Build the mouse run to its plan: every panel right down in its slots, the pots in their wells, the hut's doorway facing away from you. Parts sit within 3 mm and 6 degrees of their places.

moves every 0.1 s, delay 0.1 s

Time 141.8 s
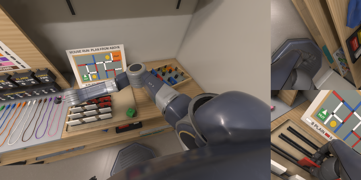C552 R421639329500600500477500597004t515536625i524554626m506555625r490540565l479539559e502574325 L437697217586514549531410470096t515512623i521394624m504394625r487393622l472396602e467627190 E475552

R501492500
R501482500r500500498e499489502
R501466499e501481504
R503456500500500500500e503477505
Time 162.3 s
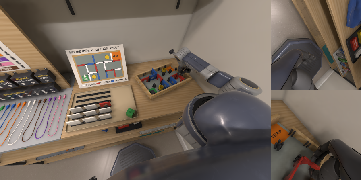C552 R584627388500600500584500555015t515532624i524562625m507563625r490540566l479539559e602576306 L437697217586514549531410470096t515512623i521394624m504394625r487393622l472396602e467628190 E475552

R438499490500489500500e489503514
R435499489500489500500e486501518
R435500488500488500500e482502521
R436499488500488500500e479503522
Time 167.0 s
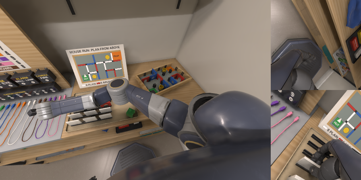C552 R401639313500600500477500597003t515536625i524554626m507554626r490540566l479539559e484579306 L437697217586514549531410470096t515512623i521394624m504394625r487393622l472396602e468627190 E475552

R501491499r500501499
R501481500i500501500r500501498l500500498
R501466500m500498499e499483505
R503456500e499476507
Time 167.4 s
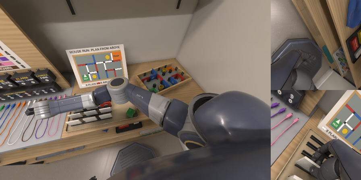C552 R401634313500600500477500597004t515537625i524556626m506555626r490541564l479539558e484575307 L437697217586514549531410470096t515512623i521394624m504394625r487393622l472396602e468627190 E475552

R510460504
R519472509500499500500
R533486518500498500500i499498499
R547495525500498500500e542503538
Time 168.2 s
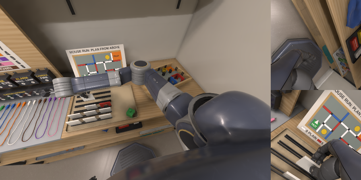C552 R429619330500600500472500596003t515537625i523555625m506555625r490541564l478539557e515572332 L437697217586514549531410470096t515512623i521394624m504394625r487393622l472396602e467628190 E475552

R558500531500497500500e563504516
R558499530500497499500e564502510
R558499530500498499500e565501504
R557499531500498500500e566500498
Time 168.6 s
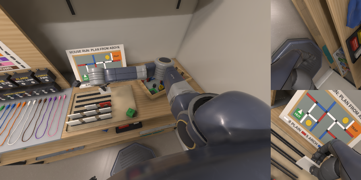C552 R454619344500600500467500595003t515537625i523555625m506555625r490541564l478539557e543573337 L437697217586514549531410470096t515512623i521394624m504394625r487393622l472396602e467628190 E475552

R557500531500497500500e566502491
R558499531500497499500e562502485
R557499530499497499500e559502480
R557499531500498500500e554501476
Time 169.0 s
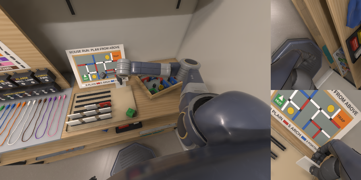C552 R479619358500600500464500593003t515537625i523555625m506555625r490541564l478539557e571574331 L437697217586514549531410470096t515512623i521394624m504394625r487393622l472396602e467628190 E475552

R557499531500498500500e550500473
R557499530500497500500e542500472
R557499530500497500500e536500472
R557500531500497500500e531499473
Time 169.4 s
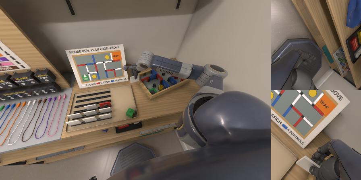C552 R504618372500600500460500592003t515537625i523555625m506555625r490541564l478539557e590574320 L437697217586514549531410470096t515512623i521394624m504394625r487393622l472396602e467627190 E475552

R557499531501497500500e524500476
R557499530501498500500e519501479
R556499530500498500500e514500484
R556499530500497500500e509500489
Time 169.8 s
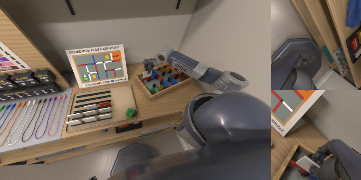C552 R528619387500600500456500590003t515537625i523555625m506555625r490541564l478539557e599574311 L437697217586514549531410470096t515512623i521394624m504394625r487393622l472396602e467628190 E475552

R554499528501497499500
R549500525501497499500
R535501518
R521501511
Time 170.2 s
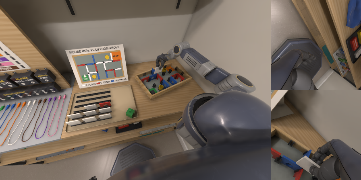C552 R551619399500600500453500588003t515537625i523555625m506555625r490541564l478539557e600576309 L437697217586514549531410471096t515512623i521394624m504394625r487393622l472396602e467628190 E475552

R509500504
R503499500
hold
hold
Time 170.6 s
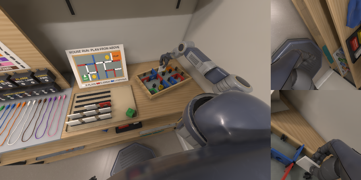C552 R555619402500600500452500588003t515537625i523555625m506555625r490541564l478539557e600576309 L437697217586514549531410471096t515512623i521394624m504394625r487393622l472396602e467628190 E475552

R499499498500499500500
hold
R500499499501499500500
R500500501502497500500
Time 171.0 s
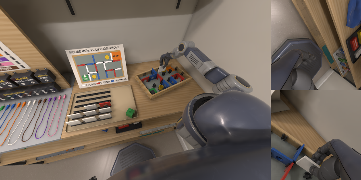C552 R554619402500600500451500587003t515537625i523555625m506555625r490541564l478539557e600576309 L437697217586514549531410471096t515512623i521394624m504394625r487393622l472396602e467628190 E475552

R500501501501496500500
R500502499e500498501
R500504498
R501505499500500501500
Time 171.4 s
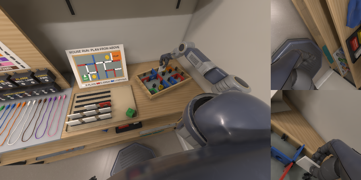C552 R555620402500600501448499586003t515537625i523555625m506555625r490541564l478539557e599576309 L437697217586514549531410471096t515512623i521394624m504394625r487393622l472396602e467628190 E475552

R501507499499500503500
R500508499498500504500
R500507499498500504500
hold
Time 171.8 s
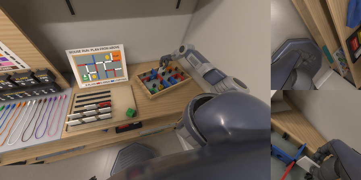C552 R555624402496600499448499586003t515537625i523555625m506555625r490541564l478539557e598579309 L437696217586514549531410471096t515512623i521394624m504394625r487393622l472396602e467628190 E475552

hold
hold
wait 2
R498499498
hold
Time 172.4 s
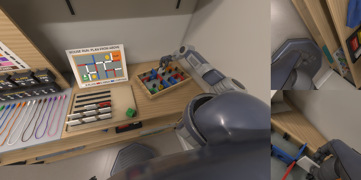C552 R555625402494600498448499586003t515537625i523555625m506555625r490541564l478539557e598580309 L437696217586514549531410471096t515512623i521394624m504394625r487393622l472396602e467628190 E475552

hold
hold
R500500499500500501500
R500502499499500502500
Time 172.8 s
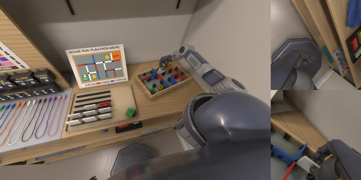C552 R555625402494600498448498586003t515537625i523555625m506555625r490541564l478539557e598580309 L437696217586514549531410471096t515512623i521394624m504394625r487393622l472396602e467628190 E475552

R500503499499500502500
R501503499
R501502499
R501500499500500499500
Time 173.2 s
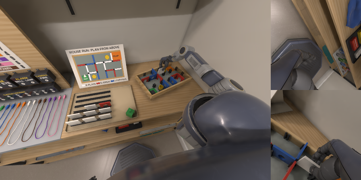C552 R555627402492600497448498586003t515537625i523555625m506555625r490541564l478539557e598581309 L437696217586514549531410471096t515512623i521394624m504394625r487393622l472396602e467627190 E475552

R500499499501500497500
R498500498502500496500
R498502498502500497500
R499503498502500498500
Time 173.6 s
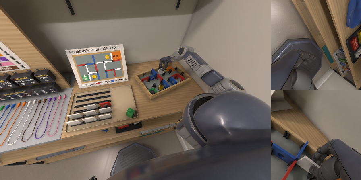C552 R555627402496600499448499586003t515537625i523555625m506555625r490541564l478539557e598581309 L437696217586514549531410471096t515512623i521394624m504394625r487393622l472396602e467628190 E475552

R498506497502500497500
R498508497
R498510498501500498500
R498511498
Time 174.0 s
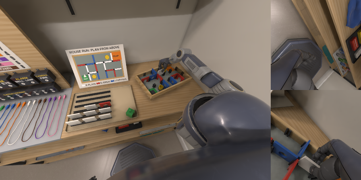C552 R554631402500600501448499586003t515537625i523555625m506555625r490541564l478539557e598583308 L437696217586514549531410471096t515512623i521394624m504394625r487393622l472396602e467628190 E475552

R499510498e500502499
R500509499
R500507499
R499504499
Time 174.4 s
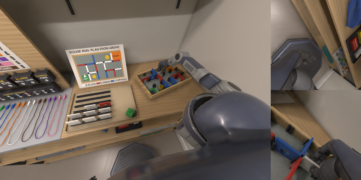C552 R554636402500600501448499585003t515537625i523555625m506555625r490541564l478539557e598584308 L437696217586514549531410471096t515512623i521394624m504394625r487393622l472396602e467627190 E475552

R500501499
R500500498
hold
hold
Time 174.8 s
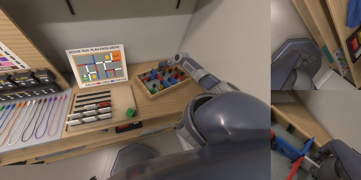C552 R554636402500600501448499586003t515537625i523555625m506555625r490541564l478539557e598584308 L437696217586514549531410470096t515512623i521394624m504394625r487393622l472396602e467628190 E475552

Rt499502499i500499500m500499500
Rt500501500i500499500
Rt500499500i500501500m500501500
Rt500498500i500502500m500502500
Rt500497500i500504500m500504500
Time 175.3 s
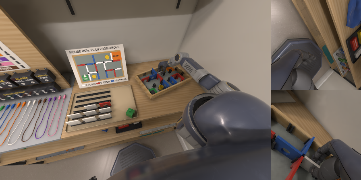C552 R554636402500600501448499586006t515535625i524556625m506556625r490541564l478539557e598584308 L437696217586514549531410471096t515512623i521394624m504394625r487393622l472396602e467627190 E475552

Rt500495500i500505500m500505500
Ri500505500m500505500r500500501l500500501
Rt500498500i500503500m500504500r500500502
Rl500500502
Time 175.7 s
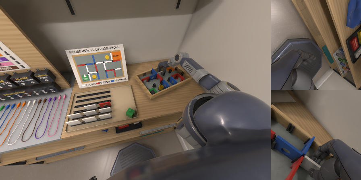C552 R554636402500600501448499586016t514531625i524562625m506562625r490541565l478539558e598584308 L437696217586514549531410471096t515512623i521394624m504394625r487393622l472396602e467627190 E475552

hold
R500497499l501500501
R500490499
R499482499
R498477498
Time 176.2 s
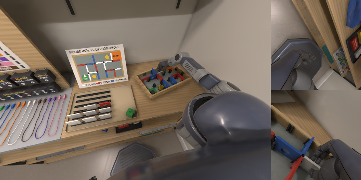C552 R554634402500600501448499586017t515531625i524562625m506563625r490541566l479539560e598583308 L437696217586514549531410471096t515512623i521394624m504394625r487393622l472396602e467627190 E475552

R495477496
R484485489500501501500e504491499
R471494481500502501500
R458499472499503502500
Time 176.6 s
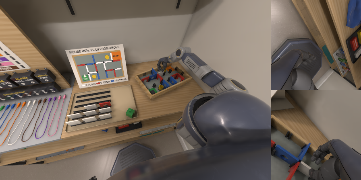C552 R549626399499600501449499586016t515531625i524562625m506563625r490541566l479539560e600580307 L437697217586514549531410471096t515512623i521394624m504394625r487393622l472396602e467628190 E475552

R448499467499504502500e500501500
R444499465499504502500e496498506
R443499464498503503500e492502509
R443500464498504503500e487506513
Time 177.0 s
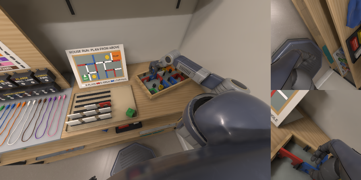C552 R527626385497600500454498589016t515531625i524562625m506563625r490541566l479539560e598580309 L437697217586514549531410470096t515512623i521394624m504394625r487393622l472396602e467627190 E475552

R443499464499504503500e482508517
R443499464499504503500e478509520
R444500464499504503500e472508523
R444500465498504503500e467508525
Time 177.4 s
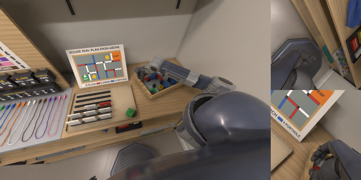C552 R499627367492600499460498592016t515531625i524562625m506563625r490541566l479539560e588584318 L437697217586514549531410470096t515512623i521394624m504394625r487393622l472396602e467628190 E475552

R444499465498504502500e459508527
R443499464499504502500e453508526
R443499464499504503500e449507523
R444499464499503503500e445506519
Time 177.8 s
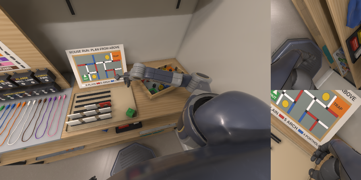C552 R477627353489599497465499594016t515531625i524562625m506563625r490541566l479539560e568587328 L437697217586514549531410471096t515512623i521394624m504394625r487393622l472396602e467628190 E475552

R445500464499503502500e440505515
R444500464499504503500e437504510
R444500464499504503500e436502505
R445499465499504503500e435500499
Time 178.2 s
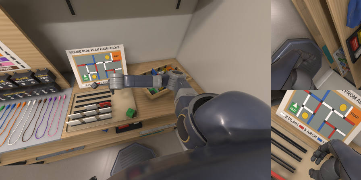C552 R453627337485599496470499595016t515531625i524562625m506563625r490541566l479539560e541589333 L437697217586514549531410470096t515512623i521394624m504394625r487393622l472396602e467628190 E475552

R445500465499504503500e437499493
R450504467499503502500e443500487
R457509472499502502500e454501485
R472511481
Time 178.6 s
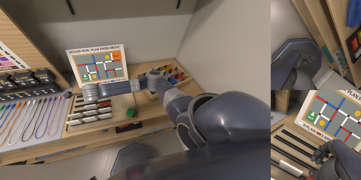C552 R430628323482598495476500597016t515531625i524562625m506563625r490541566l479539560e516589328 L437697217586514549531410470096t515512623i521394624m504394625r487393622l472396602e467628190 E475552

R486510490500501502500
R496506496
hold
hold
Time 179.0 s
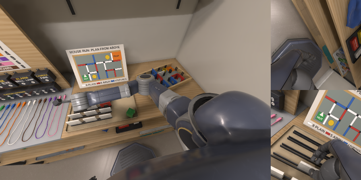C552 R424632318480598495477500597016t515531625i524562625m506563625r490541566l479539560e513590325 L437697217586514549531410470096t515512623i521394624m504394625r487393622l472396602e467628190 E475552

hold
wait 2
R502500500
hold
R502500500
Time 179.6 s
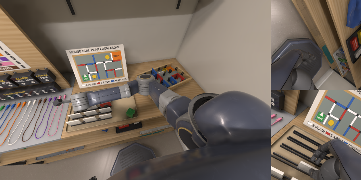C552 R424632319480598495477500597016t515531625i524562625m506563625r490541566l479539560e513590325 L437697217586514549531410470096t515512623i521394624m504394625r487393622l472396602e467628190 E475552

hold
hold
R501509499t500505500i500496500m500495500
R501518499t500506500i500495500
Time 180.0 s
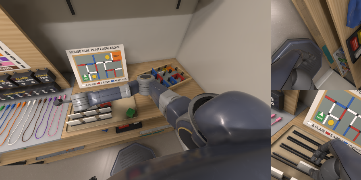C552 R424634319480598495477500597015t515532625i524561625m506561626r490541566l479539560e513591325 L437697217586514549531410470096t515512623i521394624m504394625r487393622l472396602e467628190 E475552

R501517499t500506500i500495500m500495500
R501511500t500506500i500495500m500494500
Rt500505500i500495500m500495500
R501501499t500501500i500494500m500499500
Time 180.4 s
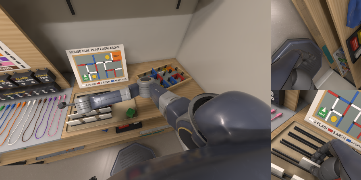C552 R424639319480598495477500597003t515537625i524556626m506555626r490541566l479539560e514594324 L437697217586514549531410470096t515512623i521394624m504394625r487393622l472396602e467628190 E475552

Rt501504498i500499499m500499498l500500499
R501499499r500500499
R501492500m500499499r500500498l500500498e498493503
R501481500
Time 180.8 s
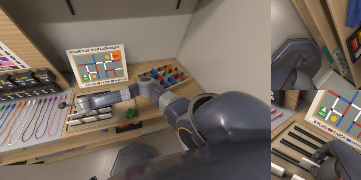C552 R424638319480598495477500597003t515538624i524556626m506556625r490541565l479539558e514592324 L437697217586514549531410470096t515512623i521394624m504394625r487393622l472396602e467628190 E475552

R501466500
R502455500
R508460504500502500500e500481508
R518472510500504499500
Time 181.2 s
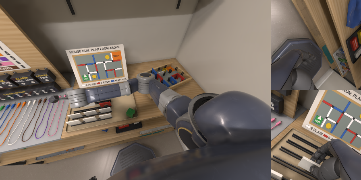C552 R425622320479598496478500598003t515538624i524556626m506556625r490541564l479539558e513586327 L437697217586514549531410470096t515512623i521394624m504394625r487393622l472396602e467628190 E475552

R532486520500507500500
R544495528500510500500
R552500533500512500500e543506510
R554500535500513500500e546504508
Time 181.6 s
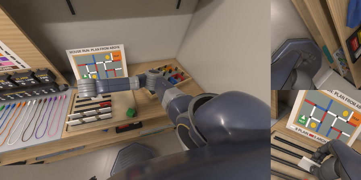C552 R442618331479598499492500600003t515538624i524556626m506556625r490541564l479539558e527587332 L437697217586514549531410470096t515512623i521394624m504394625r487393622l472396602e467628190 E475552

R555500535500513500500e547505504
R554499534500513500500e548504501
R554499534500513499500e545505497
R554500535500513499500e544503494
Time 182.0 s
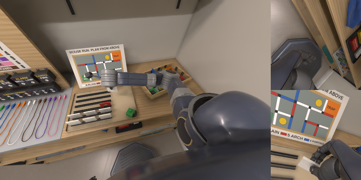C552 R465618348479598503512500599003t515538624i524556626m506556625r490541564l479539558e548589332 L437697217586514549531410470096t515512623i521394624m504394625r487393622l472396602e467628190 E475552

R554500535500513500500e543502492
R554499535500513500500e541501490
R554499535500514499500e537500489
R554499535500514499500e534500487
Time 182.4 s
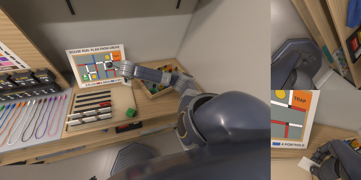C552 R489618364480598506532500595003t515538624i524556626m506556625r490541564l479539558e566590328 L437697217586514549531410470096t515512623i521394624m504394625r487393622l472396602e467628190 E475552

R554499535500513500500e531500486
R554499534500513500500e528499486
R554499535501513500500e524497488
R554499535501513499500e521496489
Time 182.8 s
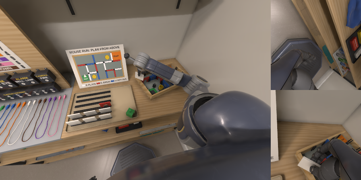C552 R512618380482598510550501587003t515538624i524556626m506556625r490541564l479539558e578589322 L437697217586514549531410470096t515512623i521394624m504394625r487393622l472396602e467628190 E475552

R553499535501513499500e516496491
R553499534501513500500e512496493
R554499534500514500500e510494496
R554498535500514500500e506492499
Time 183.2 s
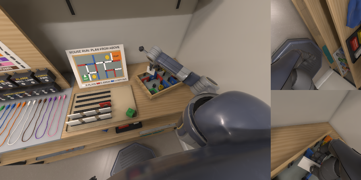C552 R536618397484598513566501575003t515538624i524556626m506556625r490541564l479539558e584587319 L437697217586514549531410470096t515512623i521394624m504394625r487393622l472396602e467628190 E475552

R553499535501513500500e503491502
R553499534501513499500e500490504
R553499534501513499500e496489508
R551499534501513500500e492487511
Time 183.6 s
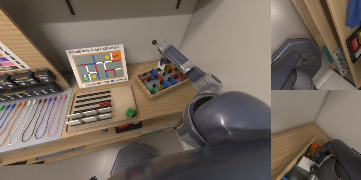C552 R560619413488598516580500560003t515538624i524556626m506556625r490541564l479539558e584582321 L437697217586514549531410470096t515512623i521394624m504394625r487393622l472396602e467628190 E475552

R544498529501511500500e489487513
R535499523501509499500e488489511
R521504514501506499500
R509509506
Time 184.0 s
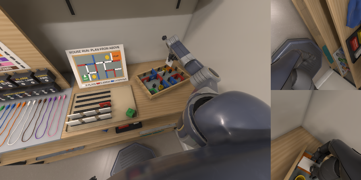C552 R576619424490598518587500549003t515538624i524556626m506556625r490541564l479539558e580578326 L437697217586514549531410471096t515512623i521394624m504394625r487393622l472396602e467628190 E475552

R501512501501501500500
R499511499
R499506499
R499501499
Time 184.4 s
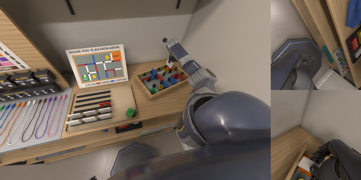C552 R576624424490598518588500548003t515538624i524556626m506556625r490541564l479539558e579580326 L437697217586514549531410470096t515512623i521394624m504394625r487393622l472396602e467628190 E475552

hold
hold
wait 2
R498498498
hold
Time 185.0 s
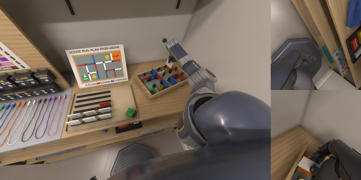C552 R576624424490598518588500548003t515538624i524556626m506556625r490541564l479539558e579580326 L437697217586514549531410471096t515512623i521394624m504394625r487393622l472396602e467628190 E475552

hold
hold
R500500497503500499500
R500501495506499499500
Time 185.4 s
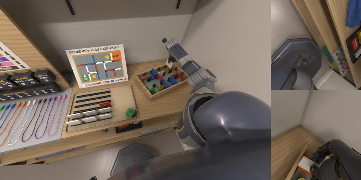C552 R576624424491598520588499548003t515538624i524556626m506556625r490541564l479539558e580581325 L437697217586514549531410471096t515512623i521394624m504394625r487393622l472396602e467628190 E475552

R500502495505499500500
R500503497502500501500
R500504498501500501500
R499503499
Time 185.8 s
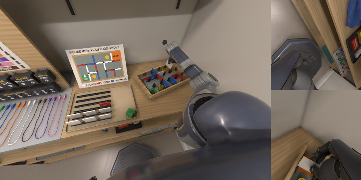C552 R576626423490596524587497548003t515538624i524556626m506556625r490541564l479539558e582584322 L437697217586514549531410470096t515512623i521394624m504394625r487393622l472396602e467628190 E475552

R500501498
R500500497499500499500
R500500498498500499500
R499500500497500498500
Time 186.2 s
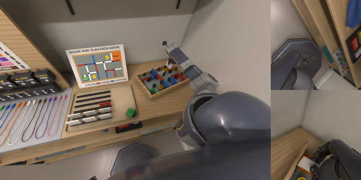C552 R576627423490597523587497549003t515538624i524556626m506556625r490541564l479539558e582584322 L437697217586514549531410470096t515512623i521394624m504394625r487393622l472396602e467628190 E475552

R499501501497500498500
R499503501497500498500
R499506500497500499500
R499508500498500499500
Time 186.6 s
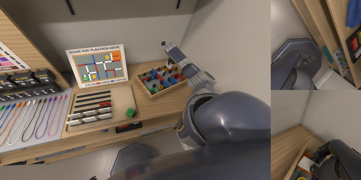C552 R576629424493598518587497549003t515538624i524556626m506556625r490541564l479539558e579583325 L437697217586514549531410471096t515512623i521394624m504394625r487393622l472396602e467628190 E475552

R499510500499500499500
R499511500
R499510499
R499509499
